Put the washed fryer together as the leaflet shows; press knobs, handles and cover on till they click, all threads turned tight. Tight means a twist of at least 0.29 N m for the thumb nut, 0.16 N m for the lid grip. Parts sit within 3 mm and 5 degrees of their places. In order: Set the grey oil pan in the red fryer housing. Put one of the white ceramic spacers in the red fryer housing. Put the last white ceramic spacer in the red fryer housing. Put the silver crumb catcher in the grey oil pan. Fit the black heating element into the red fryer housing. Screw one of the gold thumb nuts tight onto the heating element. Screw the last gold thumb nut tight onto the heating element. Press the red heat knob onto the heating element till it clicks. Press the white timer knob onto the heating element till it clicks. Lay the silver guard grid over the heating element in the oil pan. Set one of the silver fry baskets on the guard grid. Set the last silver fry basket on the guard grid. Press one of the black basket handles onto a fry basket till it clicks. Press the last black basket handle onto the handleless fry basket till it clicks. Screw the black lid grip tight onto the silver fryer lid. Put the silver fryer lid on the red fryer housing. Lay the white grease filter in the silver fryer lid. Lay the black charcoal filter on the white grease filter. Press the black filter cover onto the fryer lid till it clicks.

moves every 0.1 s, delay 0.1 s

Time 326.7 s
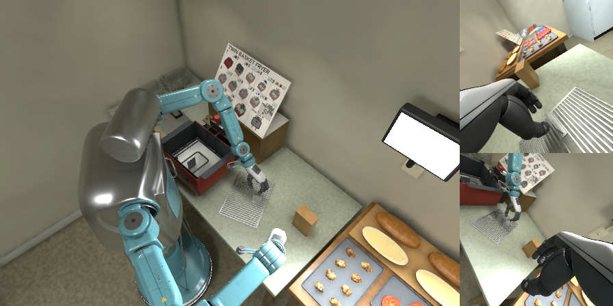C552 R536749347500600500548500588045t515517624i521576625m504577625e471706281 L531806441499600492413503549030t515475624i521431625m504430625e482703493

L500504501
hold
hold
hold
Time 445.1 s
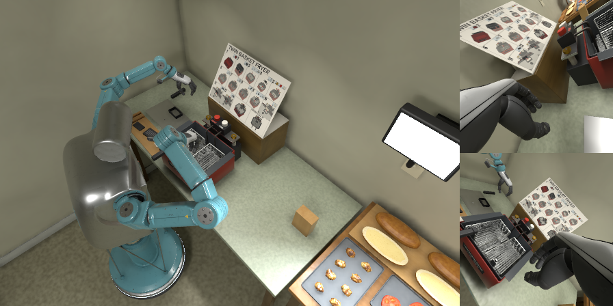C552 R460737442500600500554500584018t516530625i522563625m504563625e485721368 L441784586511599500401511506032t515477624i521430625m504429625e349754560

hold
B500501499
B500502499
B500503498
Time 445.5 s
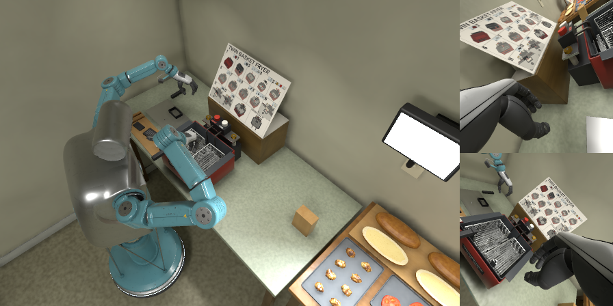C552 R460737442500600500555500583018t516530625i522563625m504563625e484721368 L442783587511599500401511507032t515477624i521430625m504429625e350754562

B500504497
B500505495
B500506495
B501507495
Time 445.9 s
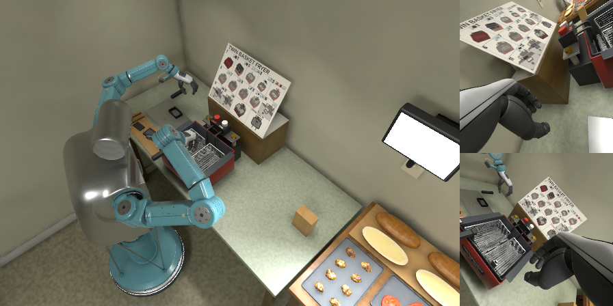C552 R459737443500600500556500583018t516530625i522563625m504563625e483721369 L443783588511599500401511508032t515477624i521430625m504429625e350754564

B501508494
B501509493
B501509493
B501509492
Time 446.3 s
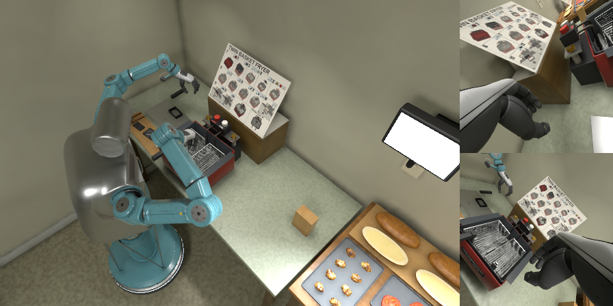C552 R458737445500600500558500582018t516530625i522563625m504563625e480722370 L445783590511599499401511510032t515477624i521430625m504429625e352754568

B500510492
B500510492
B501510492
B501510491
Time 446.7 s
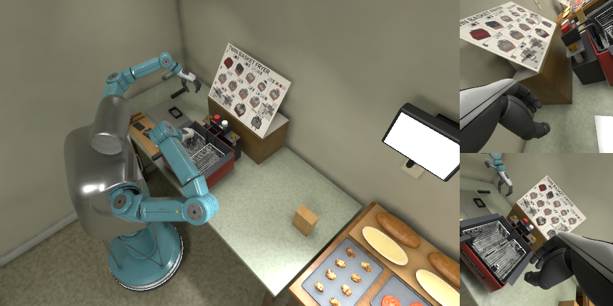C552 R457737447500600500560500580018t516530625i522563625m504563625e477722371 L447783592511599499401511513032t515477624i521430625m504429625e353754572

B501511491
B501511491
B501510492
B501510492
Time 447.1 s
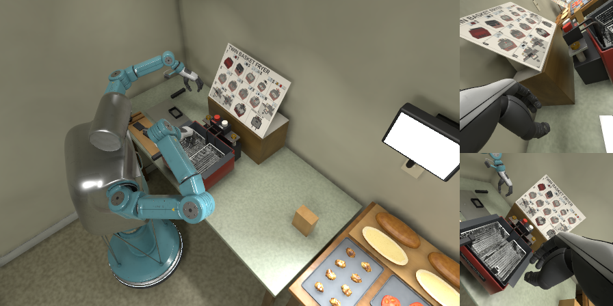C552 R456737449500600500562500579018t516530625i522563625m504563625e474721372 L450783594511599499402511515032t515477624i521430625m504429625e356754577

B501510492
B501509492
B500509493
B500508494
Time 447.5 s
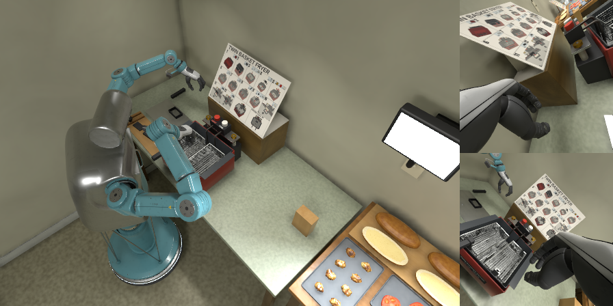C552 R455737450500600500564500577018t516530625i522563625m504563625e471721374 L452784596511599498402511518032t515477624i521430625m504429625e358754581

B501507494
B501507494
B500506495
B500505496
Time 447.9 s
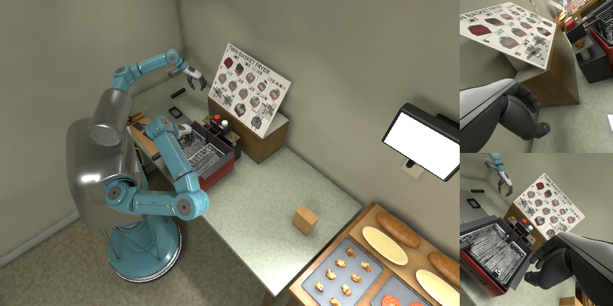C552 R454737452500600500565500576018t516530625i522563625m504563625e469721375 L454783597511599498403511520032t515477624i521430625m504429625e360754584

B500504497
B501503498
B501502499
hold
